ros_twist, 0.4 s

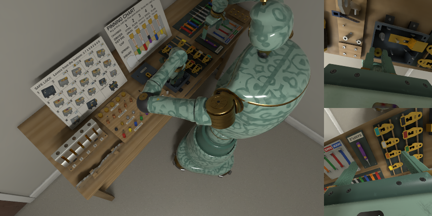R 381 -294 1044, 0 0 -100, 15 99 0, 110. L 374 53 935, 0 1 -100, -2 -100 -1, 19. Base. Camera 28 653 1950, 25 -37 -89, -78 -63 4

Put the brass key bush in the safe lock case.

right_twist: {linear: {x: 0.000, y: 0.000, z: 0.000}, angular: {x: 0.00, y: 0.00, z: 0.00}}
right_gripper: {position: 0.110}
left_twist: {linear: {x: -0.033, y: -0.104, z: -0.038}, angular: {x: 0.00, y: 0.00, z: 0.00}}
left_gripper: {position: 0.014}
cmd_vel: {linear: {x: 0.000, y: 0.000}, angular: {z: 0.000}}
